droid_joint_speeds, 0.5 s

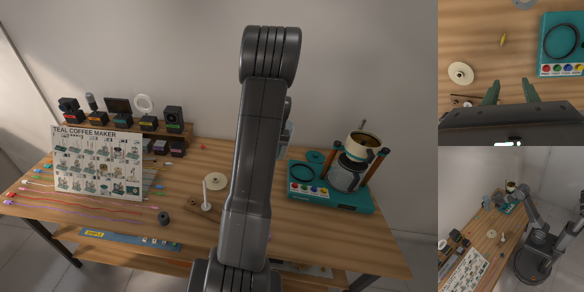R joints 4 43 81 0 56 -1, 583 -98 194, 0 0 -100, -5 -100 0, 46. Torso joints 529. Base. Camera -84 13 780, 76 12 -64, 15 -99 0

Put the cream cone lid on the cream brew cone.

[-0.42, 0.14, 0.17, 0.00, -0.30, 0.37, 0.59, 0.000, 0.000, 0.000, 0.000]
